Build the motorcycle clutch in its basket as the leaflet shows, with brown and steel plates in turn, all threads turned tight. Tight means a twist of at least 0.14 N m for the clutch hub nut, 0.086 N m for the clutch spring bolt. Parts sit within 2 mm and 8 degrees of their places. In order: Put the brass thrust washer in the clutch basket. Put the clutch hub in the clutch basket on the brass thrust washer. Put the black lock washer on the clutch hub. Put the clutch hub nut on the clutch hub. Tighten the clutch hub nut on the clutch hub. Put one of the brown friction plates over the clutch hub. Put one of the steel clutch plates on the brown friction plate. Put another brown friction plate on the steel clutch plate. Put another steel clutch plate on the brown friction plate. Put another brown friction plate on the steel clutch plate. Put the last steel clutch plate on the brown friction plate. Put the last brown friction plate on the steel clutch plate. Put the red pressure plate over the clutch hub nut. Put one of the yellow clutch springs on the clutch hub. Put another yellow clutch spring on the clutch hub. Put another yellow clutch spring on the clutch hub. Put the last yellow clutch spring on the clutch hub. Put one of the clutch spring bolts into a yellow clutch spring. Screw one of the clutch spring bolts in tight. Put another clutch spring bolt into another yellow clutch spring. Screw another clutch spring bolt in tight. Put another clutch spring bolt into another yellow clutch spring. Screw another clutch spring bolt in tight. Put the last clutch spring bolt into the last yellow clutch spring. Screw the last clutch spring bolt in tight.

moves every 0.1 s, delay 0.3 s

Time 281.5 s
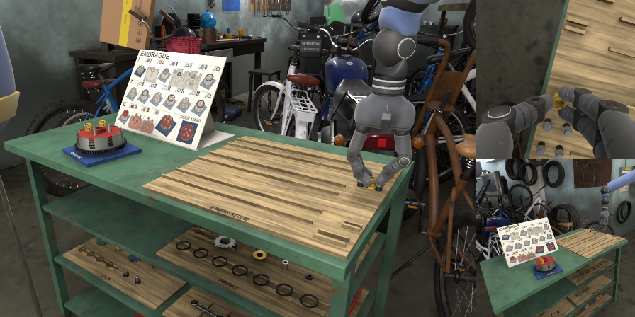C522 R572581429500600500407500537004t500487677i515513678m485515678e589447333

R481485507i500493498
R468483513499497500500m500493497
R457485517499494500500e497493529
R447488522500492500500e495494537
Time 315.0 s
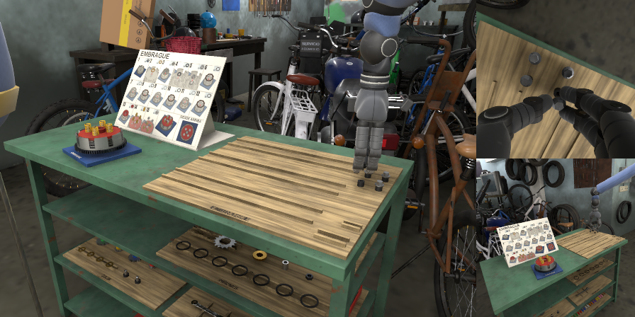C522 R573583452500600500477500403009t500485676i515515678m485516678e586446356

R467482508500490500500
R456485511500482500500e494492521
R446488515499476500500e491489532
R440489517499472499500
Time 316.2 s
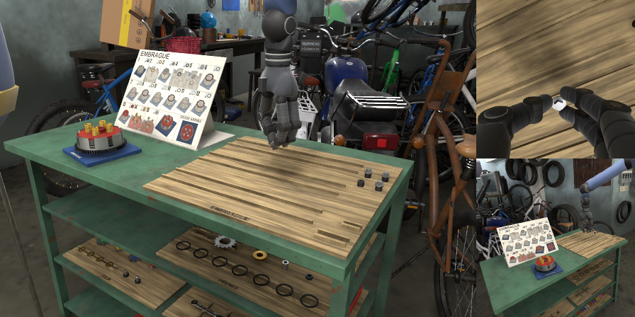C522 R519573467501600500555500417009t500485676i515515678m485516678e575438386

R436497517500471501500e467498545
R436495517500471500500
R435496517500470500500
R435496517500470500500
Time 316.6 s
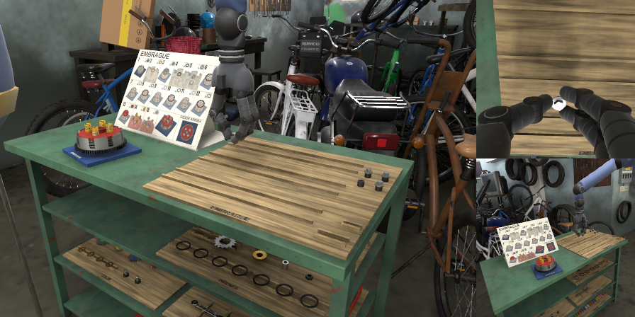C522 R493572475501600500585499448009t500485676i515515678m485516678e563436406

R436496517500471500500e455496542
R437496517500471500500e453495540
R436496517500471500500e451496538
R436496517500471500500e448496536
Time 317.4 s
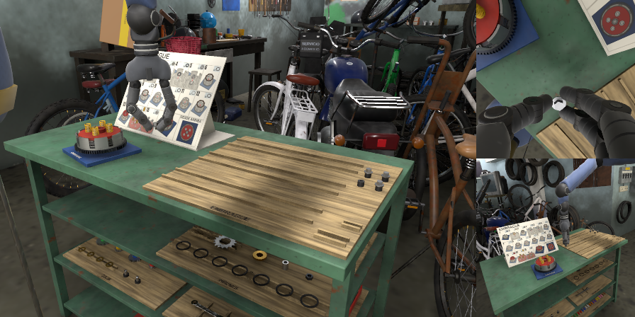C522 R440570490501600500595499530009t500485676i515515678m485516678e524431442

R444498515501479500500
R451498513500487500500
R460499510
R468499508501499500500
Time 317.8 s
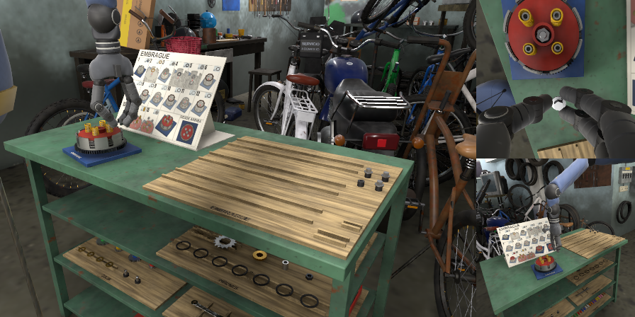C522 R414569497501600501575499566008t500484677i515515678m485516678e501430454

R477501505
R484501503
R492501501
hold
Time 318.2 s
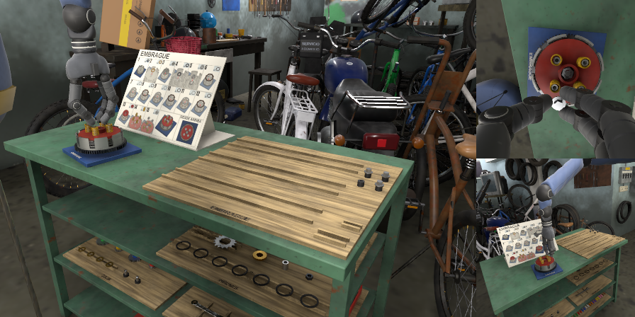C522 R399569502502600501570498571008t500484677i515515678m485516678e485431460

hold
hold
hold
hold
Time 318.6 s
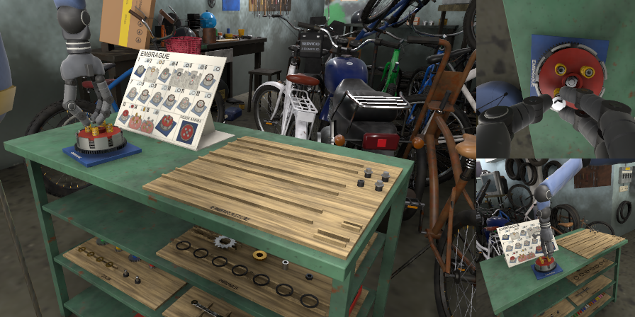C522 R396570502501600501570498571008t500484677i515515678m485516678e481432461

hold
R499500500
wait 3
R499500499499500503500
R500502499499500505500
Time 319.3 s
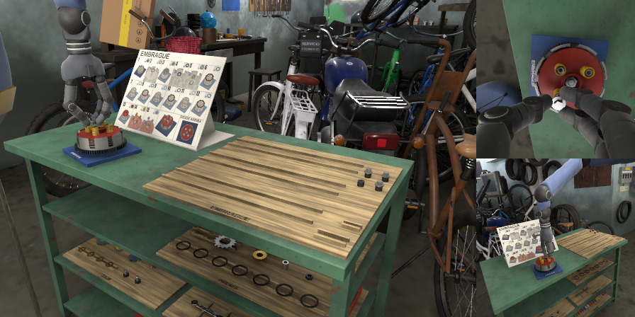C522 R396570503501600501570498571008t500484677i515515678m485516678e481432461

R501504500
R500504499
R498503499
R498502499
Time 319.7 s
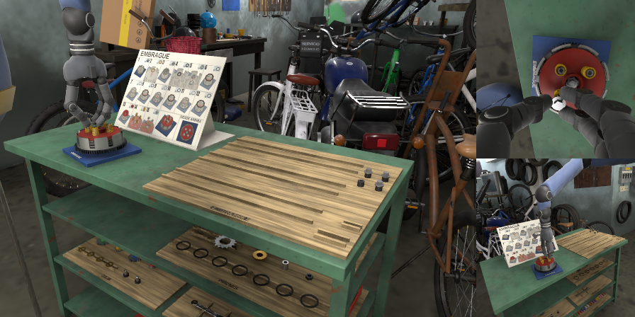C522 R396571502497600500570502571008t500484677i515515678m485516678e485434460

R499502500
hold
R499501499
hold
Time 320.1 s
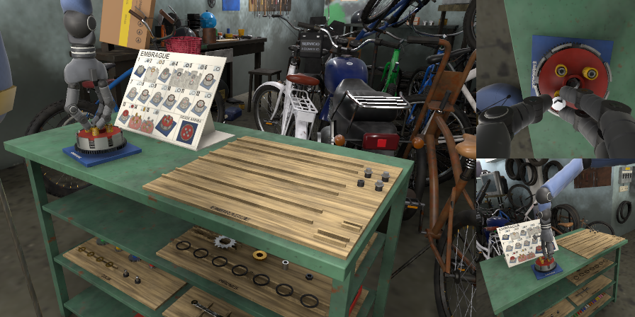C522 R396573502497600500570502571008t500484677i515515678m485516678e485435460

R499500499
Rt500507497m500495499
hold
hold
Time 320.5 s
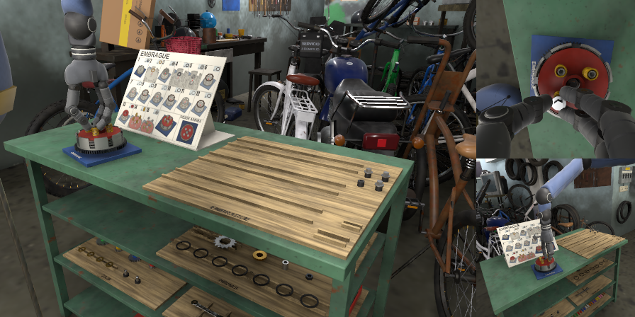C522 R396574503497600500570502571008t500484677i515515678m485515677e485436460

R499496499
R499494499
R499492499500500502500
R499492499500500503500
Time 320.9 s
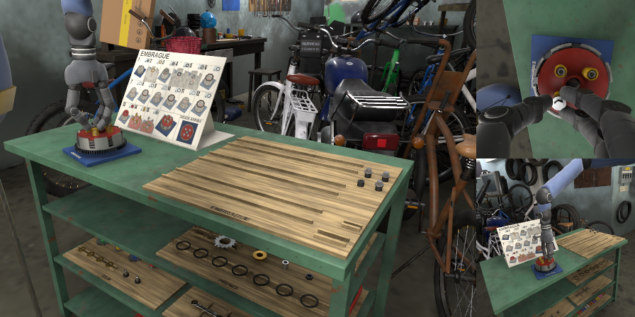C522 R396574503497600500570502571008t500485677i515515678m485516678e485436460

R500493499
hold
hold
hold
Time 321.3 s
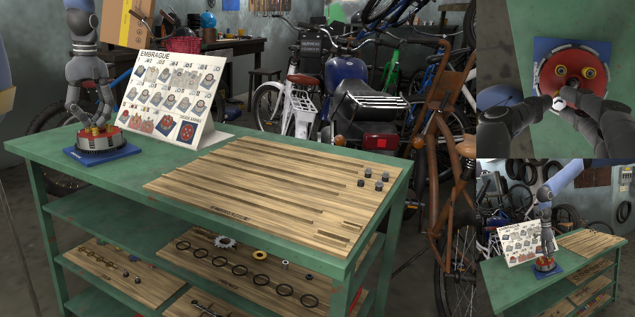C522 R396571502494600500570504571008t500485677i515515678m485516678e487435460

hold
R498500500500500498500
R498502500500500496500
R498503499
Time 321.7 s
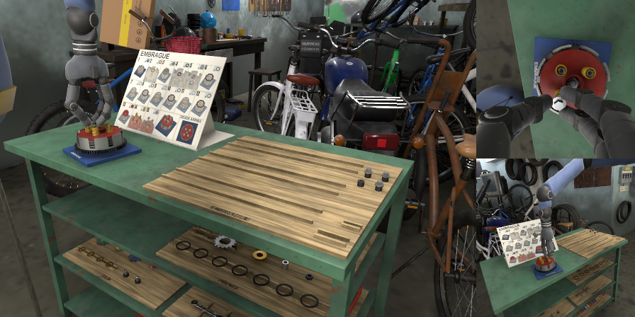C522 R396571502494600500570504571008t500485677i515515678m485516678e488434459

R499504499501500498500
R499503499
R499503499
R499502500
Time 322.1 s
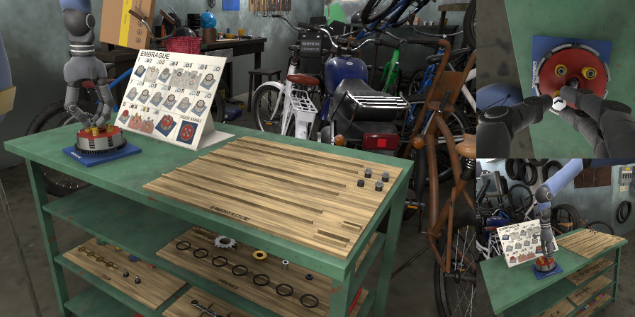C522 R396572503498600500570502571008t500485677i515515678m485516678e485434460

R499502500
hold
R499500499
hold
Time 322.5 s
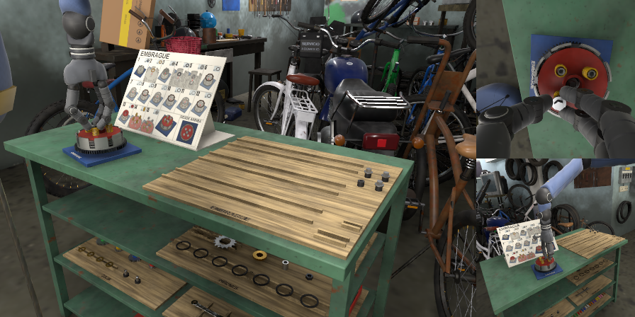C522 R396573503498600501570501571008t500485677i515515678m485516678e484435461

Rm500493497
hold
hold
R499499499
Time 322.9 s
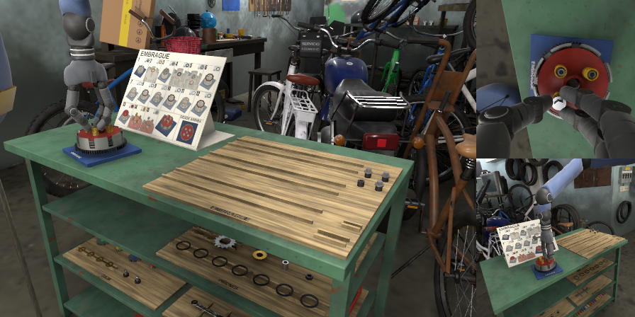C522 R396574503498600501570501571008t500485677i515515678m485515678e484436461

R499500499
R499501499
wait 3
Rt500503499i500497499m500497499
Rt500501500i500500501m500500501
Rt500499500i500502500m500501500
Rt500497500i500503500m500503500
Rt500496499i500504499m500503499
Rt500497500
R498499499m500501500
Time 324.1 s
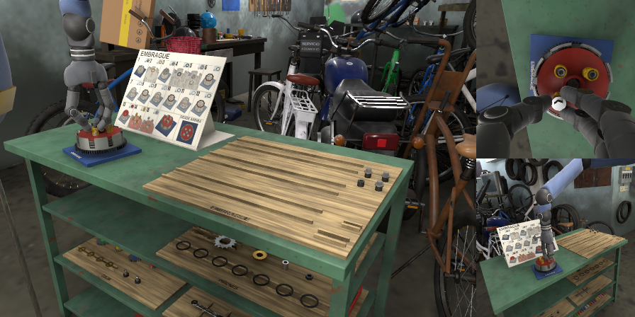C522 R396574503498600501570501571010t500484677i515516679m485517678e484436461

Rt500499500
R499497499
R499494499499500498500
R499493499499493498500i500499500
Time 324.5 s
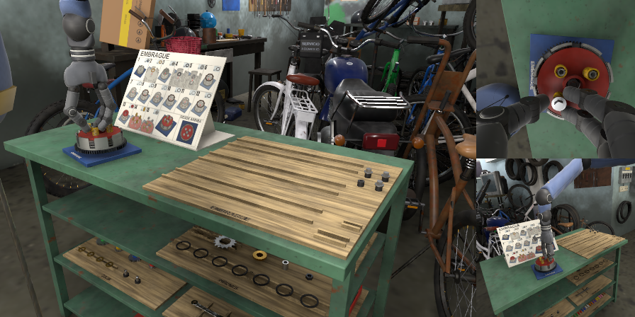C522 R396575503498600501570501571017t500480677i515520678m485519678e484436461

R499494499500481499500
R500496499500480499500
R500497499500489500500
R500499499500497500500
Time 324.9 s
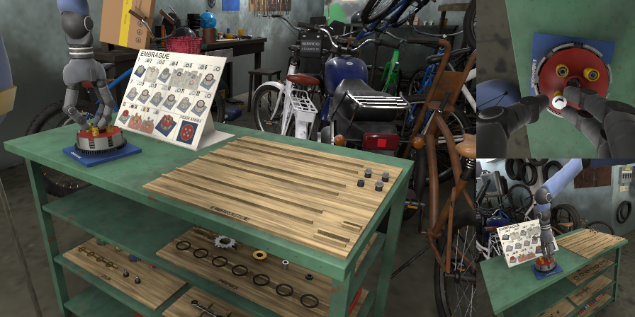C522 R396573502500600500565500576018t500479677i515520678m485519678e482434461

R500499499
hold
Rt500505500i500496500m500495500
hold
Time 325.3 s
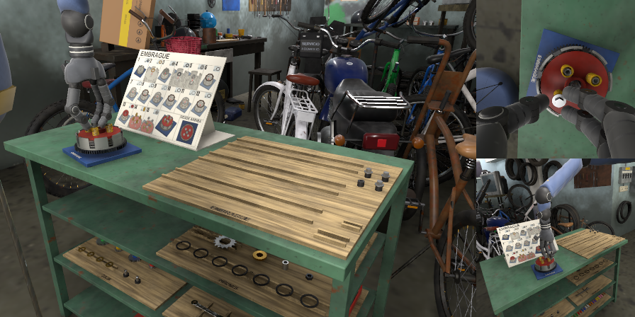C522 R397572502500600500553500585017t500479677i515519678m485519678e481431461

Rt500505500i500495500
Rt500505500i500501500m500501500
Rt500505500m500501500
Rt500501499i500497499m500498499
Rt500502498i500493498m500494498
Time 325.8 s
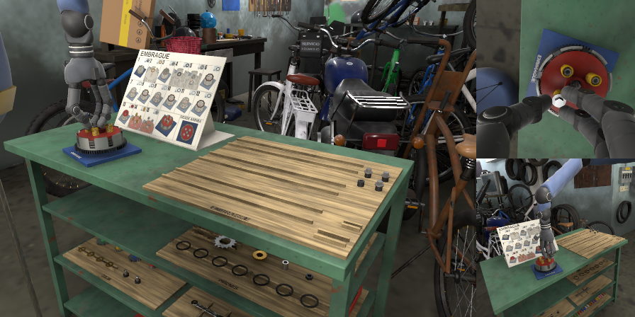C522 R397572502500600500553500585010t500484677i515517678m485516678e481431461

Rt500503498
R499499500500509500500m500496499
R498499500500526500500i500496499m500498500
R498500500500541500500m500499500
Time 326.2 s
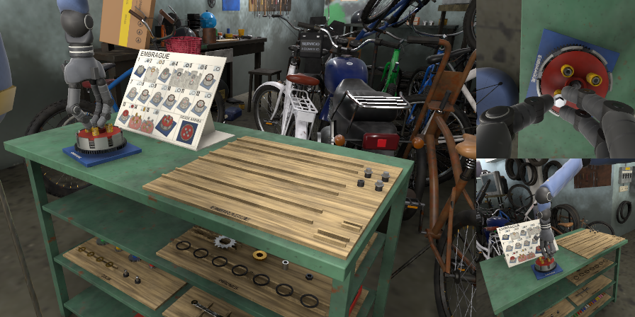C522 R397572502500600500553500585008t500486676i515517678m485515678e481431461

R498501500500548500500t500503499m500499500e506522500
R498501501500551500500i500497499
R499501500500553500500
R499500500500553500500
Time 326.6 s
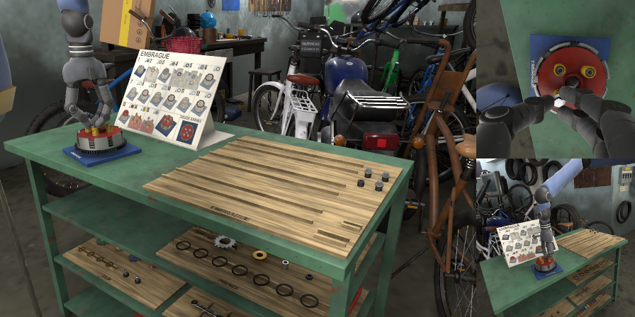C522 R396572503500600500577500563004t500487676i515514678m485513677e483436461

R499501501500553500500
R500501501500553500500
R500501500500553500500e503520499
R500501499500553500500
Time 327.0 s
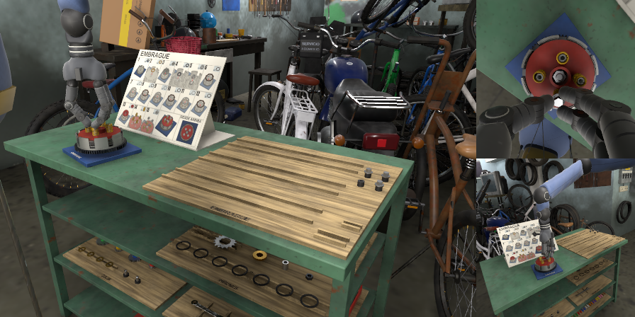C522 R396572503500600500600500494004t500487676i515514677m485513677e486444460

R501501500500553500500
R501501499500553500500
R501501499500552500500
R501502498499551500500t500504499m500499500
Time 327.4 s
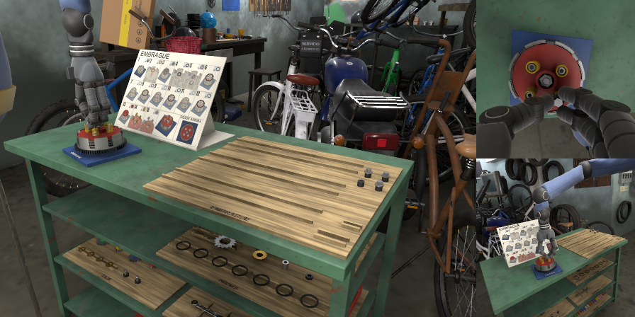C522 R396572504500600500568500426004t500487676i515513677m485512677e489452460

R501501498499551500500e501516498
R501501498500551500500
R501502497500550500500
R500502497500550500500
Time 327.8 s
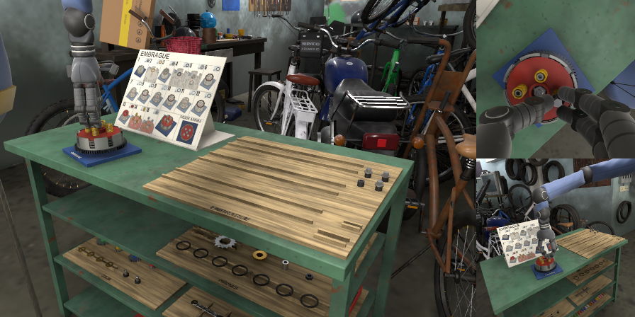C522 R397572504499600500499500400003t500486676i515512677m485512677e491460458

R500502496499551500500
R500501496499549500500e498500501
R500502496499547500500e498494502
R499502496500545500500e499503500
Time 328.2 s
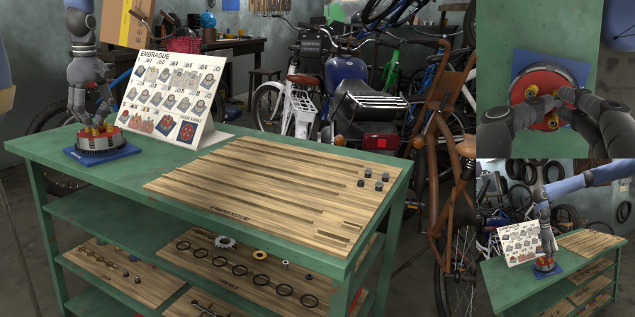C522 R398572504499600501433500426003t500487676i515512677m485512677e492466457

R499501496500544500500e501510498
R499502497499544500500e497501501
R498502497499546500500e498497501
R498501497500548500500
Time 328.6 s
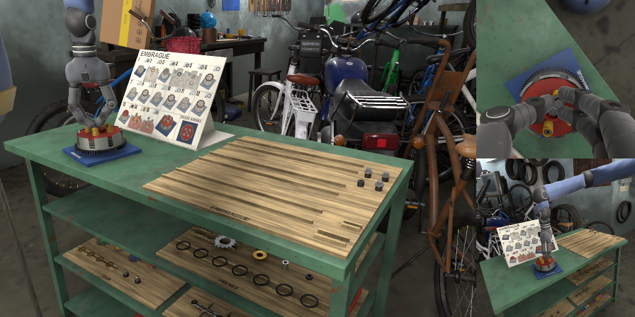C522 R398572503500600500401500486003t500487676i515512677m485513677e493466457

R498502497500549500500e499509499
R498502497500548500500e498497501
R498502497500546500500e498497501
R497501498500546500500
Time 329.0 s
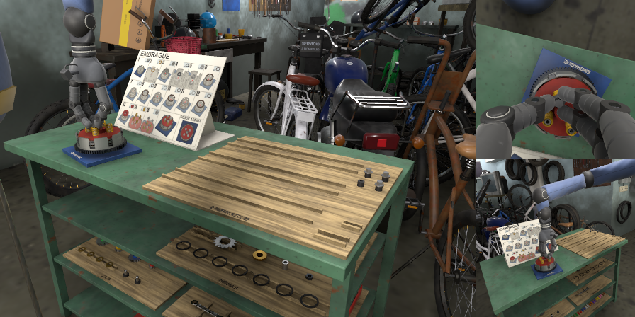C522 R398572503500600500413500550002t500488676i515512677m485513678e493467457

R497502498499548501500
R498502498499544501500e500513498
R499502498500526500500
R499502499
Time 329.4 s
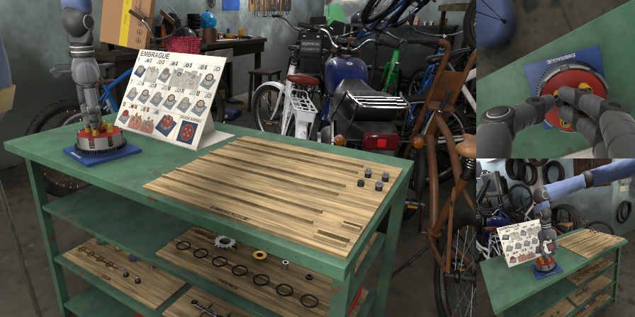C522 R397572502500600501464500593002t500488676i515512677m485514678e492467457

hold
hold
Rm500497499
Rt500499500i500501501m500500499e499496501
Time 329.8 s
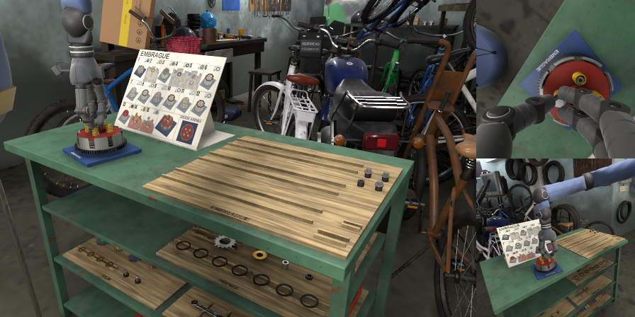C522 R397572502500600500504500600002t500488676i515512677m485514678e492470457

R499501499t500494500i500505501m500504500
Rt500491501i500507502m500506501e499495501
Rt500492501i500508501
Ri500506501m500505501
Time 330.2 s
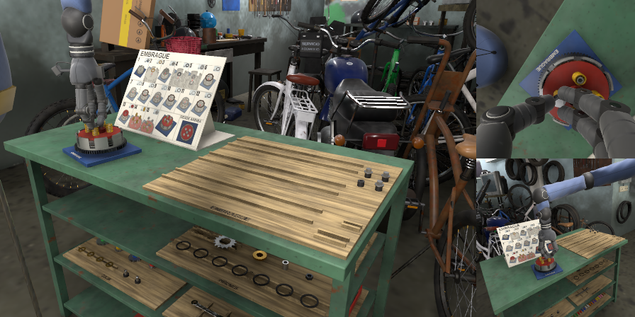C522 R397572502500600500504500600003t500487676i515512677m485514677e492469457

R499498499t500499500i500504500m500502500
R499495499500501500500i500501500e498493502
R499493499500495500500i500499500m500499500e500493501
R499493499500479500500e500494501
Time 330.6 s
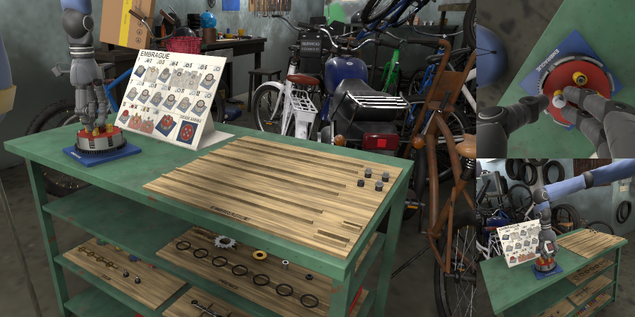C522 R397573502500600500504500600018t500479677i515520678m485520678e492467457

R500496499500464500500e500495501
R501498500500455500500e499490502
R501499500500451499500
R500498500500450499500
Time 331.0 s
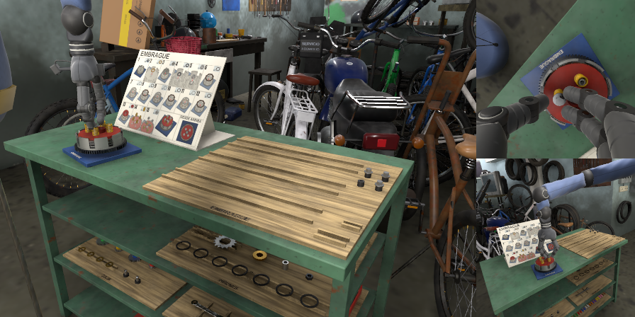C522 R397571502500600500484500599018t500479676i515520678m485520678e492464457

R499499500500451500500
R499499501500451500500e497487502
R501499501500450500500
R499498501500450500500
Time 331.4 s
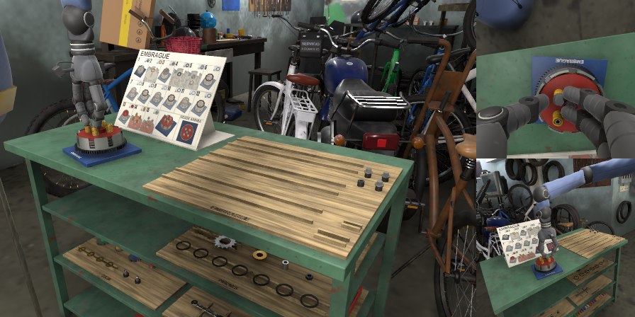C522 R398571502500600500424500565018t500479676i515520678m485519678e492459458

R499499500500450499500e495484502
R498498502500450499500
R499498501500450500500
R499498501500449500500e494481502
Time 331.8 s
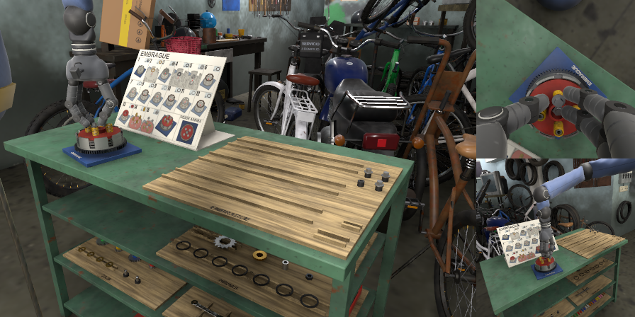C522 R398571503500600500400500498018t500479676i515520678m485519678e491453459

R498499500500448500500
R497499501500448500500
R497498500500448500500e490480502
R498498501501448500500
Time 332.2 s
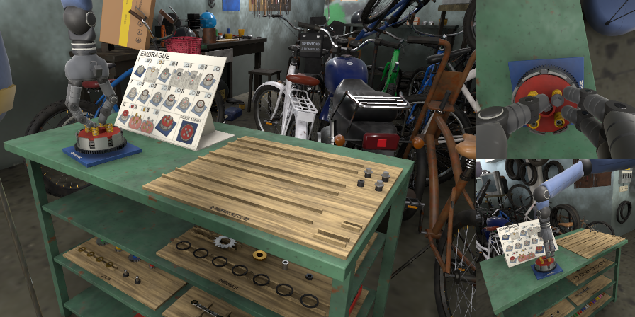C522 R398571504500600500427500432018t500479676i515520678m485519678e488445460

R498498500501448500500
R497499499500448500500
R497498499500448499500e485477501
R497499498500446499500
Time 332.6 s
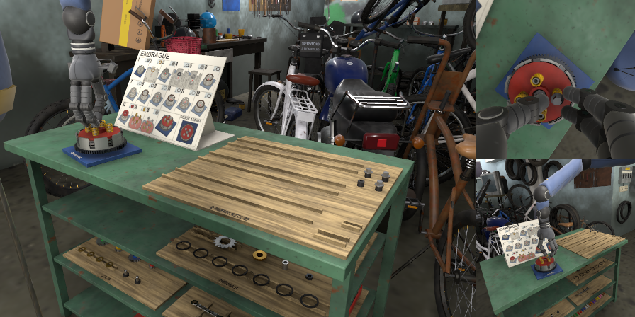C522 R397571504500600500494500400018t500479676i515520678m485519678e484436461

R497498498500445500500
R498499498500446500500
R499500498500446500500e484477499
R499501498500446500500
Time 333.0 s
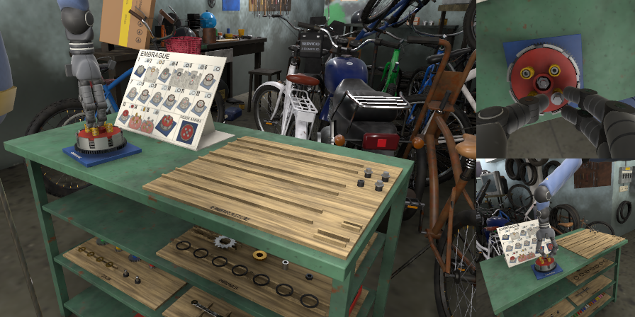C522 R396571504500600500566500425018t500479676i515520678m485519678e478426461

R499502497500446500500
R499503497500445500500
R499503497501446500500
R499501499501463500500
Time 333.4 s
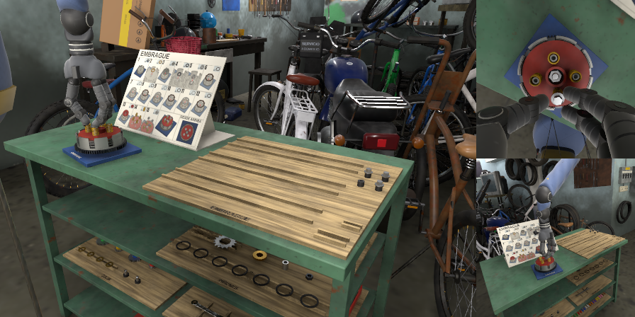C522 R396571503500600500600500493018t500479676i515520678m485519678e471417461

R500500499500485500500
hold
hold
Rt500502500i500498500m500497500
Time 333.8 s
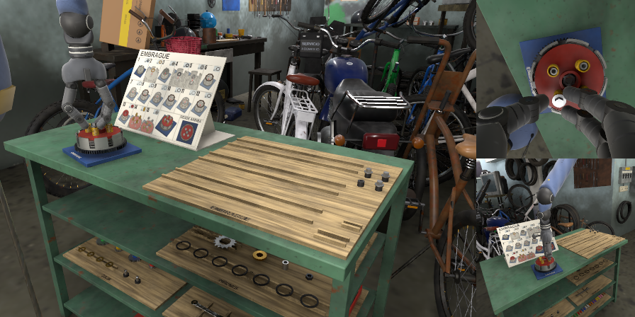C522 R396573503500600500585500553018t500479676i515520678m485519678e464409460

Rt500505500i500495500m500495500
Rm500495500
Rt500505500i500495500m500494500
Rt500505500i500500499m500499500
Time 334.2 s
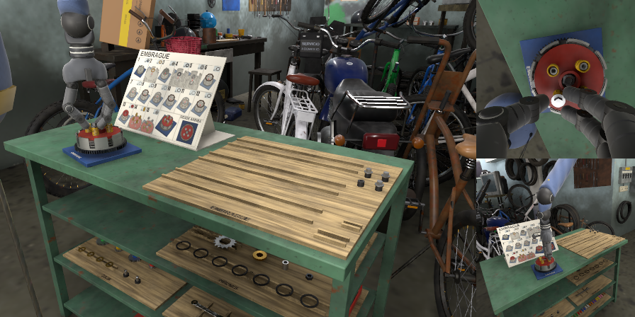C522 R396573503500600500585501553016t500480676i515519678m485518678e464409460

Rt500501500i500498499m500498499
Rt500503498i500496498m500497498
Rt500503498i500494499m500495498
R499499499500501499500t500504498
R499499500500514500500i500495499e509512502
R498499500500531500500
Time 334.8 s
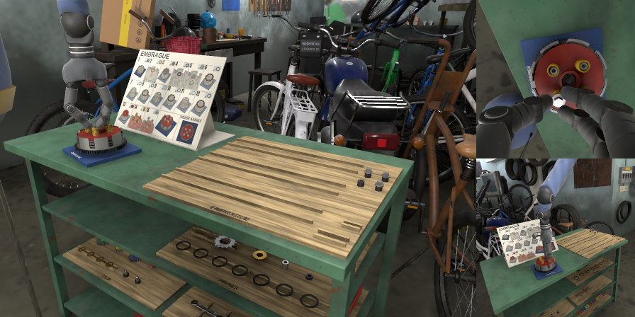C522 R396573503500600500585500553007t500485676i515516678m485514678e464409460

R499500500500545500500
R499501501500551500500
R499501501500553500500t500503499
R499501501500554500500
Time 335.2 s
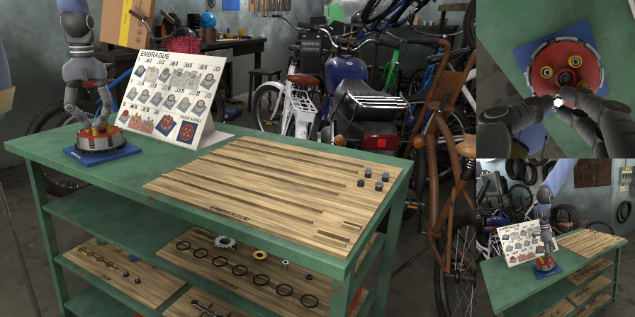C522 R396572503500600500598500518004t500486676i515514678m485512677e469415461

R500501500500554500500
R500501500500554500500e514527501
R501501500500554500500
R501501500500554500500
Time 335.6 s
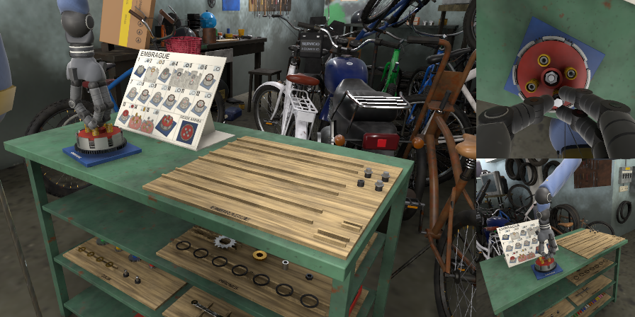C522 R396572504500600500588500453004t500486676i515514678m485511677e475423461

R501501499500554500500e510526500
R502501499500554500500
R502501499500554500500
R502502498500554500500
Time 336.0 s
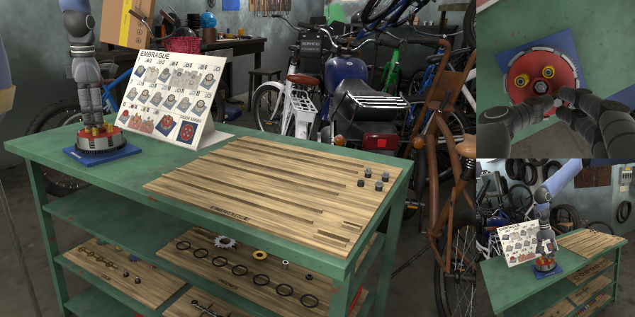C522 R397572504499600500530500404003t500486676i515513678m485511677e482433461

R502502498500553500500
R501502497499552500500e505521499
R501502497499551500500
R501502496499551499500
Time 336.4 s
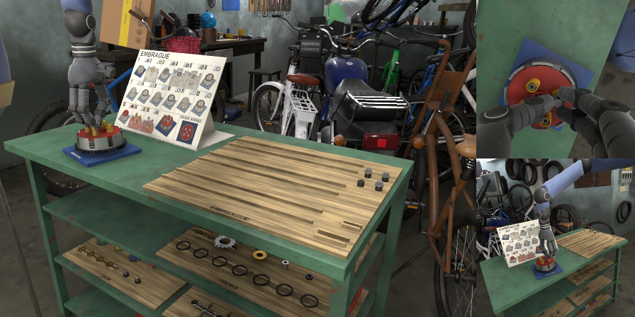C522 R397572504499600500454500411003t500486676i515513677m485511677e487443460

R501502496500551499500
R500502496500552500500e502519499
R500502496500552500500
R500502496499551500500
